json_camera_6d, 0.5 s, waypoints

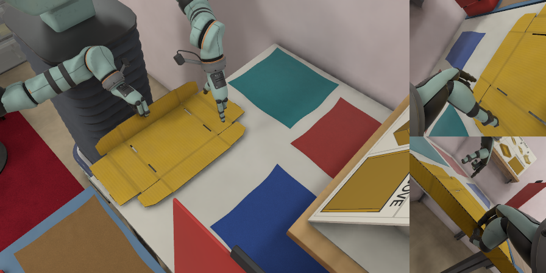R -182 -60 961, 24 72 65, 70 34 -63, 0, tips 15 34 89, 16 46 91, 5 38 52. L 27 -87 905, -9 42 90, -48 -81 33, 60, tips 13 10 103, 13 -89 104, 5 -37 62. Base. Camera 780, -1 -58 -81
{"right": {"position": [-0.182, -0.060, 0.961], "rotation": [0.676, -0.604, 0.421, 0.697, 0.340, -0.631], "gripper": 0.000, "thumb": [0.015, 0.034, 0.089], "index": [0.016, 0.046, 0.091], "middle": [0.005, 0.038, 0.052]}, "left": {"position": [0.027, -0.087, 0.905], "rotation": [-0.872, 0.404, -0.275, -0.481, -0.812, 0.332], "gripper": 0.060, "thumb": [0.013, 0.010, 0.103], "index": [0.013, -0.089, 0.104], "middle": [0.005, -0.037, 0.062]}, "base": [0.000, 0.000, 0.000]}

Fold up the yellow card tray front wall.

{"right": {"position": [-0.180, -0.057, 0.961], "rotation": [0.676, -0.604, 0.421, 0.698, 0.343, -0.629], "gripper": 0.000, "thumb": [0.015, 0.037, 0.088], "index": [0.016, 0.042, 0.089], "middle": [0.005, 0.038, 0.052]}, "left": {"position": [0.029, -0.084, 0.905], "rotation": [-0.872, 0.404, -0.275, -0.480, -0.813, 0.329], "gripper": 0.061, "thumb": [0.013, 0.010, 0.103], "index": [0.013, -0.089, 0.104], "middle": [0.005, -0.036, 0.062]}, "base": [0.000, 0.000, 0.000]}
